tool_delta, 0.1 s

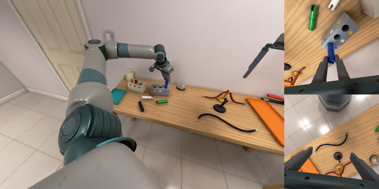R 514 214 328, 0 100 0, -57 0 82, 128. L 198 397 648, 39 87 30, -61 0 79, 24. Camera 559, 0 65 76, 100 0 0

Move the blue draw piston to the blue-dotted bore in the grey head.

R500500500500500500500 L502499504500500500490
